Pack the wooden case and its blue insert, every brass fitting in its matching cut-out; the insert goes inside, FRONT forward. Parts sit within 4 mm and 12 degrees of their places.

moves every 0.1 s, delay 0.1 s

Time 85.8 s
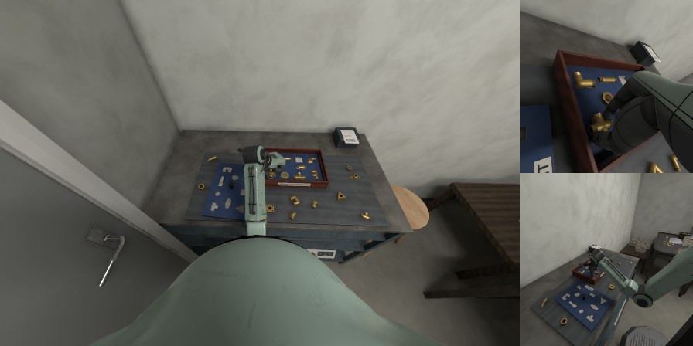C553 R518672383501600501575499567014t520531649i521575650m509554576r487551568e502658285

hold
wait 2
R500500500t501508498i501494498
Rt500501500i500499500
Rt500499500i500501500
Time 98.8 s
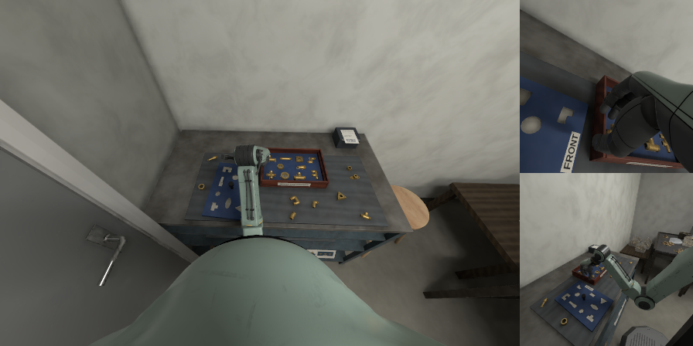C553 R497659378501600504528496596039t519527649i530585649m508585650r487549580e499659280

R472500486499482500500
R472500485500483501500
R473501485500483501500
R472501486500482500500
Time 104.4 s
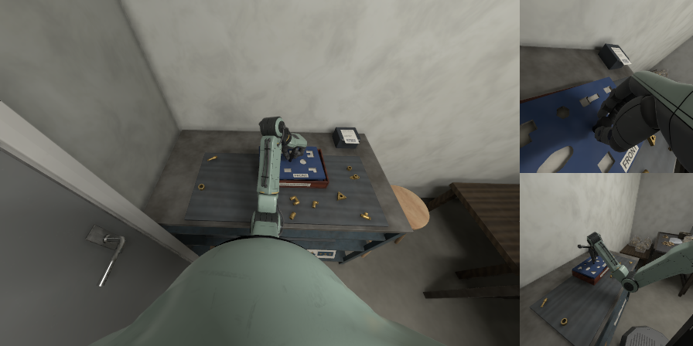C553 R543653394502600501590497543015t520539648i530572650m508573649r487552568e509645306

R507500502500504499500
R503501501500502499500
hold
hold
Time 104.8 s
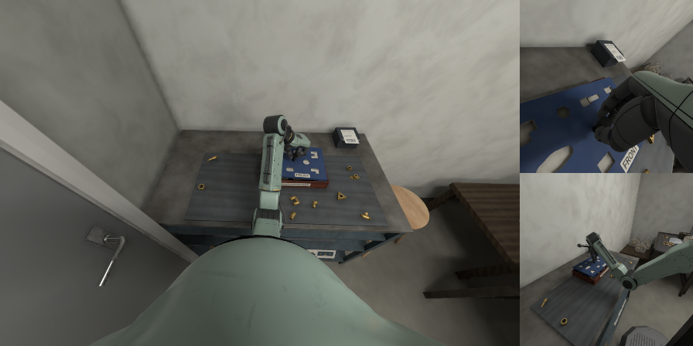C553 R545654395503600501592497540015t520539648i530572650m508573649r487552568e510644307

hold
hold
R500498499503498501500t502529489i498484494m499484492
R501499498505496501500
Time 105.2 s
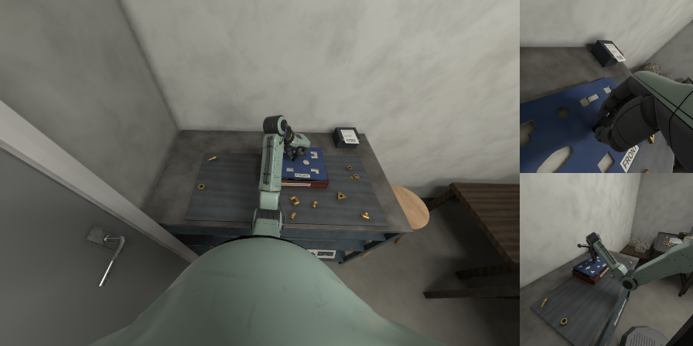C553 R545654395503600503591496541015t520539648i530572650m508573649r487552568e510645306

R501501498
R501503498501499500500
R501503498
R502501497
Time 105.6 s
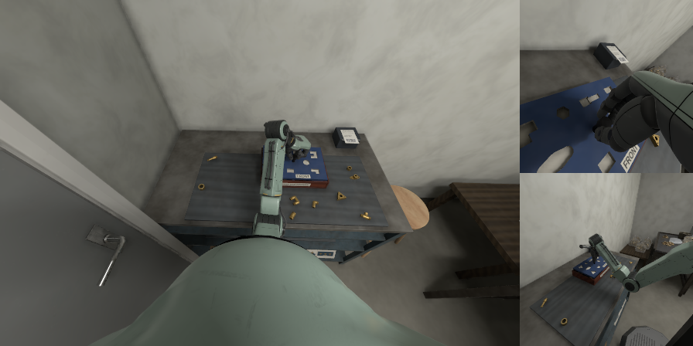C553 R546656395502600506590496543015t520538648i531572650m508573649r487552568e510647303

R502501498
R501503499499500500500
R499505501498500499500
R498506502497500498500
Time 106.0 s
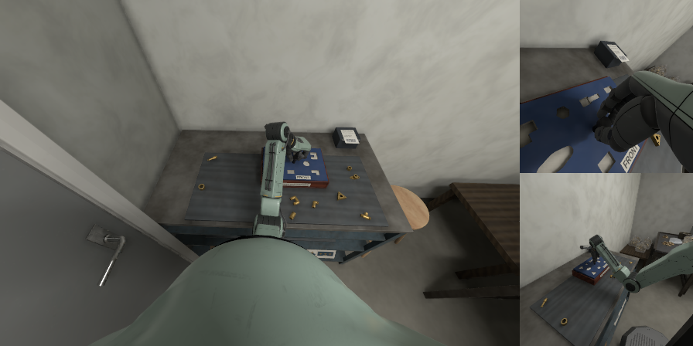C553 R546658394503600504590496543015t520538648i531572650m508573649r487552568e510647303

R498507502497500498500
R498505502498500498500
R499502501499500499500
hold
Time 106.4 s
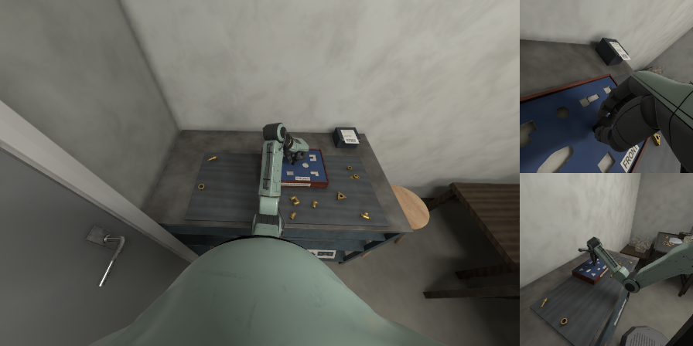C553 R545661395505600501590495543015t520538648i531572650m508573649r487552568e510647303

hold
R500501500t500515495i499492497m500492496
Rt499500500i500499500m500499500
Rt500499500i500501500m500501500
hold
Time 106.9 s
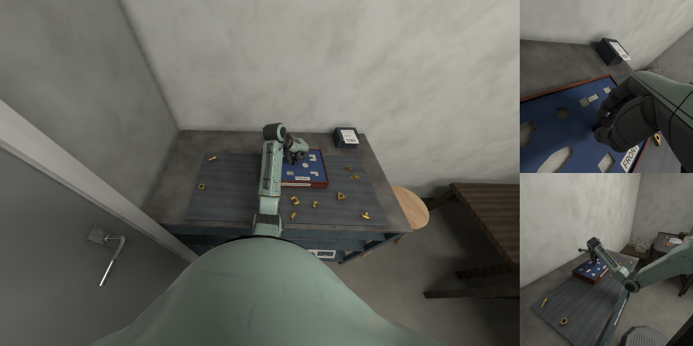C553 R546661395505600501590495543019t520536649i531573650m508574650r487552568e510647303

Rt500500499i500501500m500501500
Ri500501500m500501500
Rt500496500i500505500m500505500r500500501
Rt500492501i500511500m500510500r500498505
Rt499492501i499510500m500509500r500497508
R500499500t499495500i499505499m500505500r500497508
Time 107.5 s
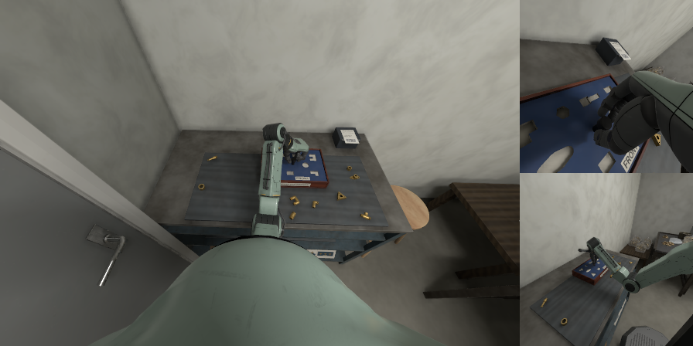C553 R545661395505600501590495543032t520531649i531582650m508582649r487550571e509647303

R500493500t500499500i500501500r500499506
R500486498500499500500r500500504
R503482491500496500500r500500502
R507481482500493501500
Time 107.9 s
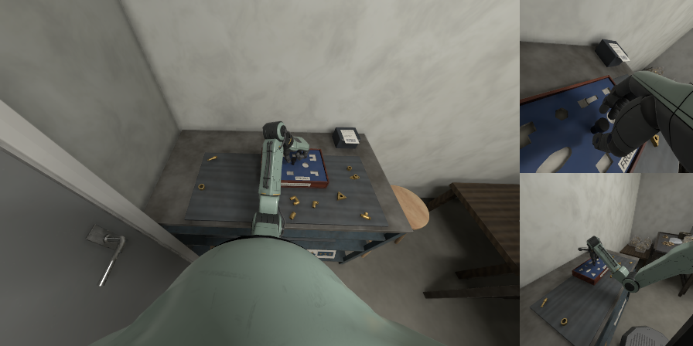C553 R546657395505600501589495545037t520528649i531585650m508585649r487549579e510647304

R511487474500489501500
R512494472499488501500
R508498481499492501500
hold
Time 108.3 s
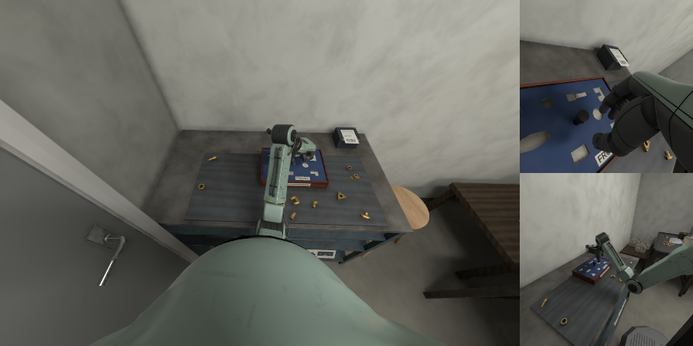C553 R550652384504600501581496558037t520528649i531584650m508585649r487549579e513651297

hold
hold
hold
Rt500496501i499506501m500495498
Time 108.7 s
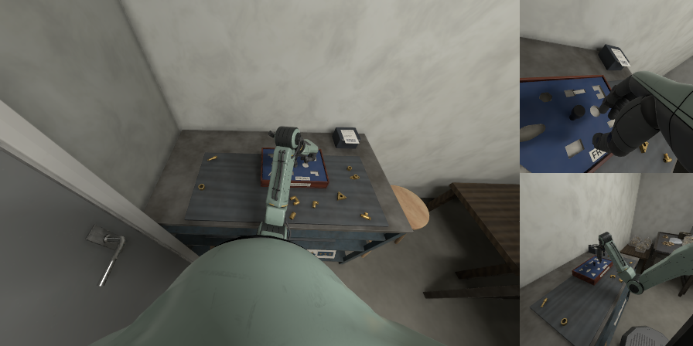C553 R550652384503600501581497559037t520528649i531584650m508585649r487549579e514651297

Rt499483502i496519502m499481485
Rt499470501i495532501m499470463
Rt500466498i493532498m500474453
Rt501475497i493520496m501489464
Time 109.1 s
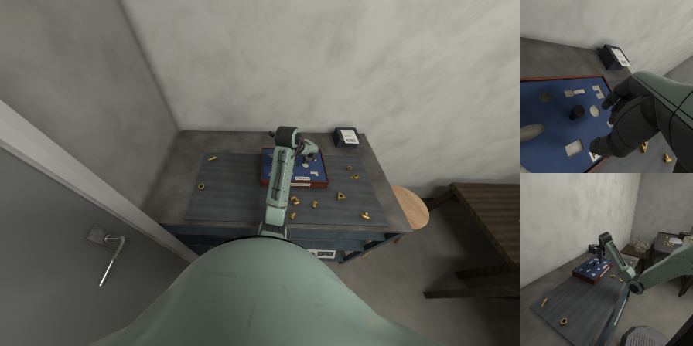C553 R550652384503600501581497559060t519505651i527612652m506558622r487549579e514651297

Ri494508497m501498478
hold
Rm500500495
R501500498500499500500t500506501i500498500
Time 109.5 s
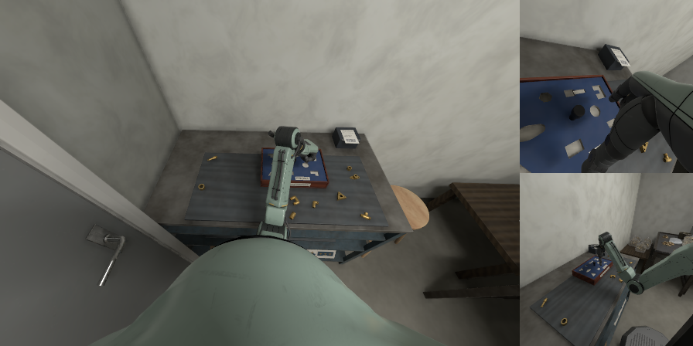C553 R550652384503600501581497559082t520487648i520624649m508552591r487549579e514651297

R505500488500495500500t500509501i500495501
R510500477500490500500t500511501i500493501
R514500468500486501500t499511500i499494499
R515500463499484501500t499511500i499495499
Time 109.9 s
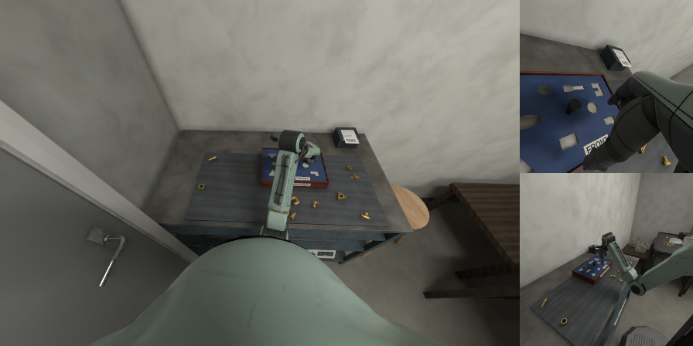C553 R553652377503600502574497567066t520498649i520613652m508552590r487549579e517655289

R516500461499484501500t500511500i500496498
R516501462499484501500t500511500i500495499
R516504462499483501500t500511500i500493500
R516509462499483501500t500510500i500491500
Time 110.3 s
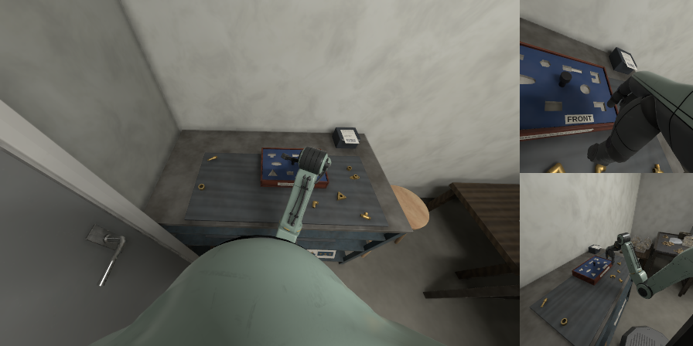C553 R560652360502600501555498584049t519512649i519607650m507552590r487549579e521659277

R515518465498485501500t500502500i500490500
R512526470498487501500t500502500i500490500
R508530480499492501500t500502500i500495500
R504528490500496500500t500499500i500499500
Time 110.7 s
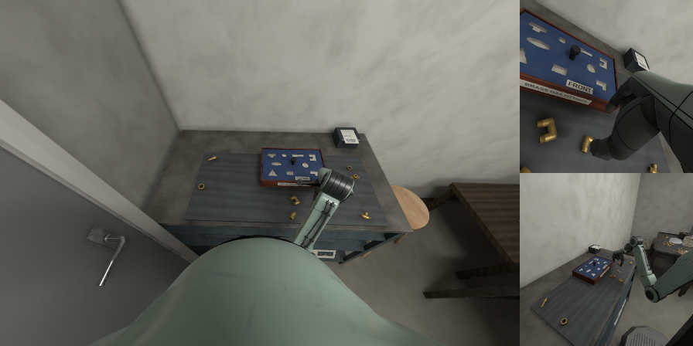C553 R566661345500600500535500594037t519518649i519595650m508552590r487549579e520662265

R501516497t501507499i501492499m500500498r500500499
R500505500t500501500i500498500m501500500r500500501
Rt500503500i500496500
Rt500498500i500502500m500500501r500500501
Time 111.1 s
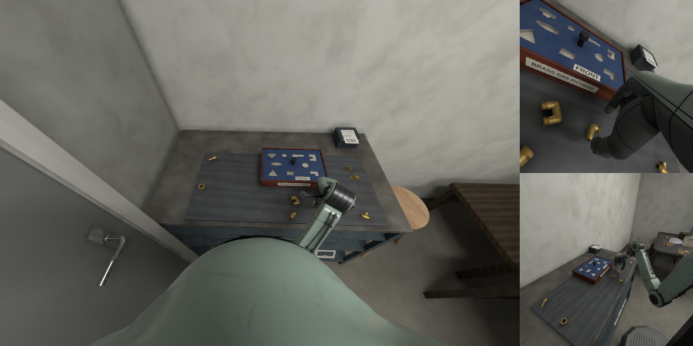C553 R567667344500600500533500594031t520521649i520591650m508552589r487548579e518663262

R500501500t500501500i500499500
R500511500t500504500i500496500
R500522500t500505500
R500523500500500501500t500505500i500496500
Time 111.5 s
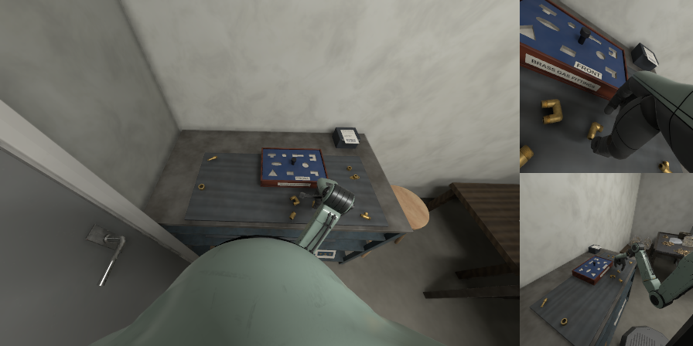C553 R567672344500600500533500594027t520524649i520588650m508552590r487548580e516664260

R500518499t500504500i500496500
R500512499t500504500i500496500
R500507500t500504500i500496500
Rt500504500i500495500
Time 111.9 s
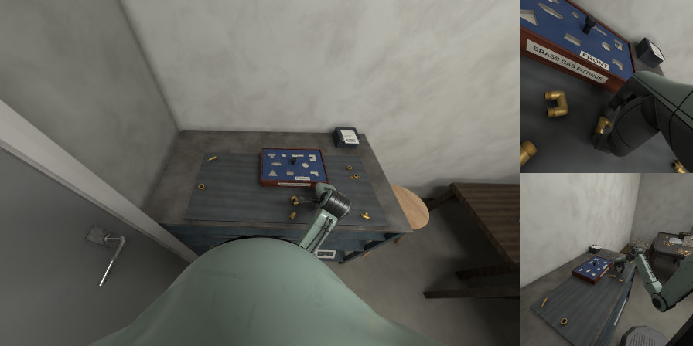C553 R567678344500600500533500594020t520528649i520584650m508552590r487548580e514664257

Rt500504500
Rt500501500i501495500
Rt500502499i500496499
Rt500507498i501492498m500500497r500500497
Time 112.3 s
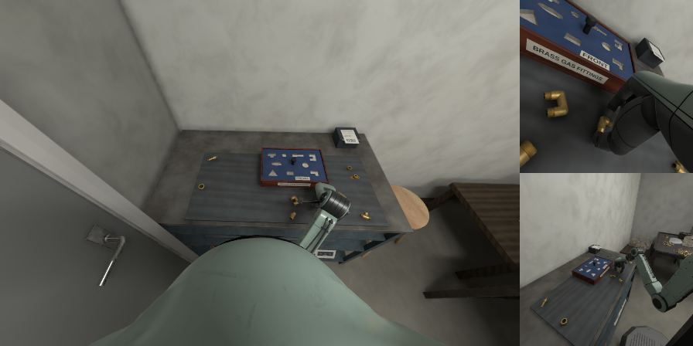C553 R567678344500600500533500594019t520530649i520582650m508552590r487548580e514664257

Rt501513497i502488497m500499496r500500496
Ri502487497
Rm500500496r500500496
Rm500500496
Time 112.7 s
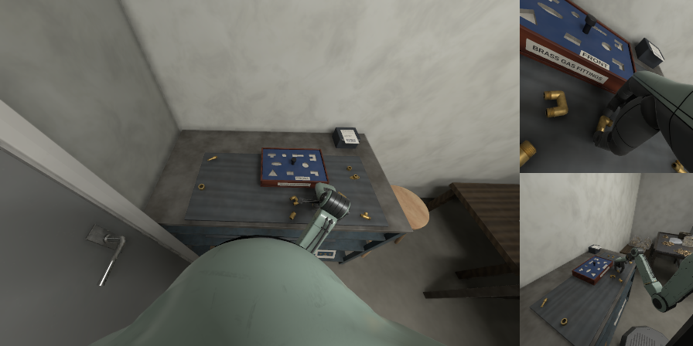C553 R567678344500600501533500594016t520532648i520582650m508551585r487549575e514664257

Rm500500496r500500497
R499499499m500500496r500501497
R499496499
R500489501m500500496r500501497
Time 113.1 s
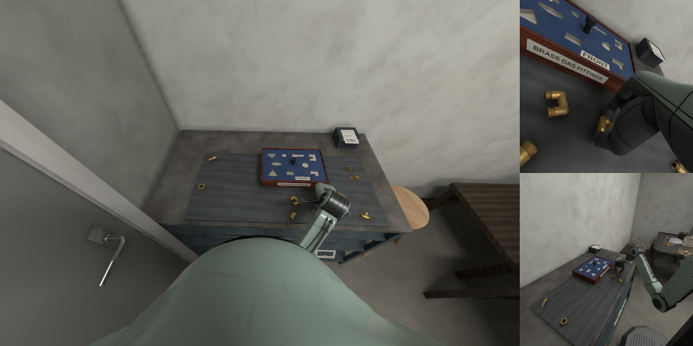C553 R566677344500600500533500594016t520531648i520581650m508552580r487549571e514664257

R500483502499502500500
R501476506499506500500m500501498r500501497
R501471511500511500500
R502474515500515500500m500502499r500501498
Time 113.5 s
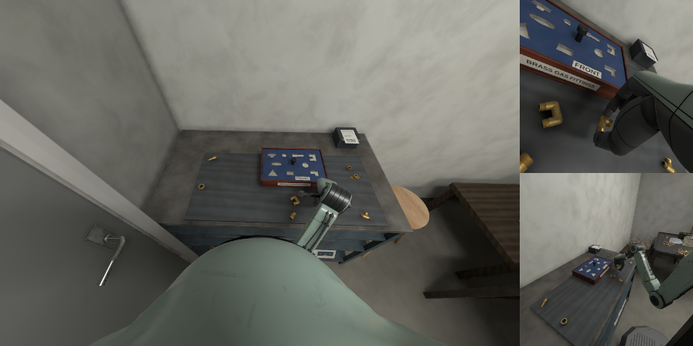C553 R567666347500600500544500590016t520531648i520581650m508553577r487551568e518663263

R502482518500517500500
R502488519500519500500
R502492519500519500500
R502495519500519500500
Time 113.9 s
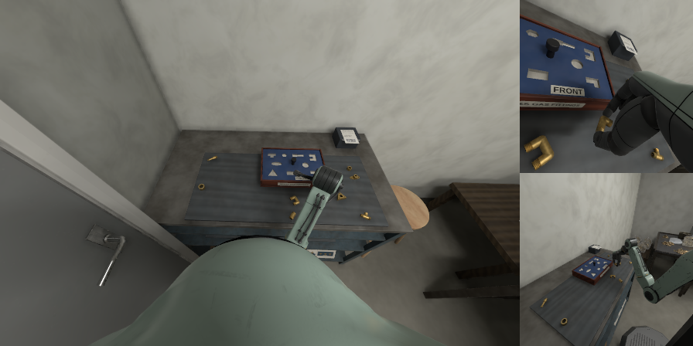C553 R568661354499600500565501576017t520531648i520581650m508554576r487551567e520661273

R502497519500519500500
R502498519500518499500
R502499519500518499500
R502499519500519499500
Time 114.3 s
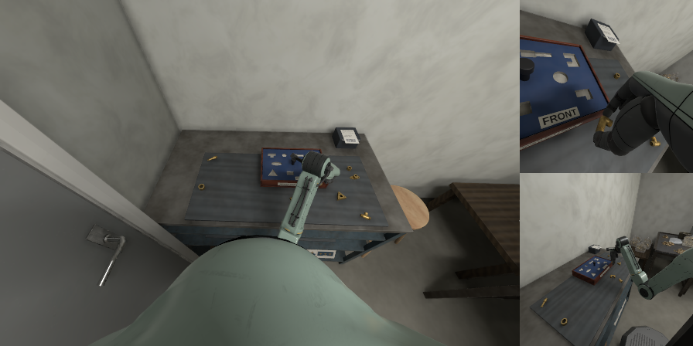C553 R569661363499600500584501554017t520531648i520581650m508554576r487551567e520657282

R503499519500519500500
R503500519500519500500
R502500519500519499500
R502500518500518499500
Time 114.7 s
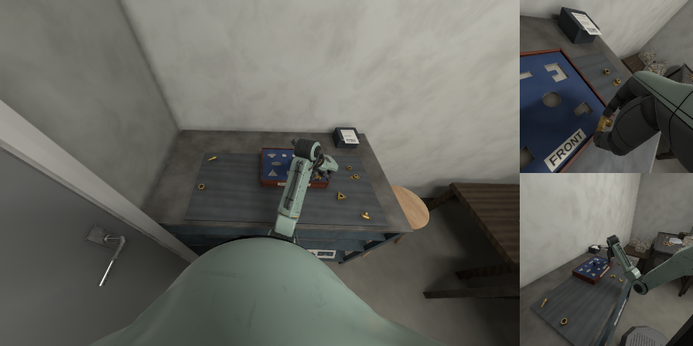C553 R570661371500600500597500526017t520531648i520581650m508554576r487551567e519653293

R502500518500518500500
R502501519500519500500
R503502518500518500500
R501506513500513500500
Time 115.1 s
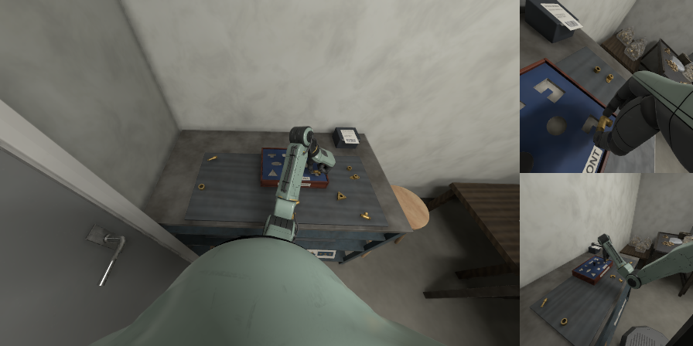C553 R571661379500600500600500498017t520531648i520581650m508554576r487551567e520646304

R501509507500507500500
R501506502
R500502500
hold
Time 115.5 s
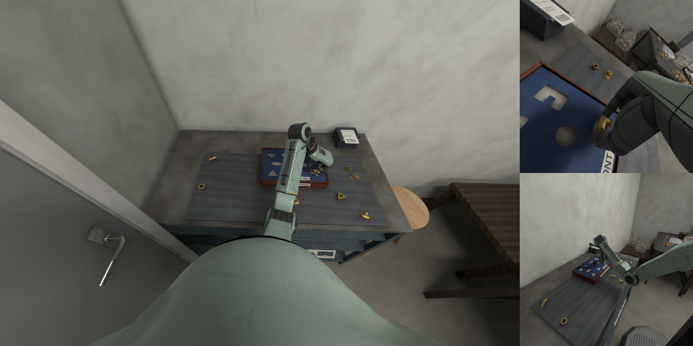C553 R571664381499600500600501491017t520531648i520581650m508554576r487551567e520644306

hold
R499501501498499499500
R499502502495499499500
R499501502496499499500
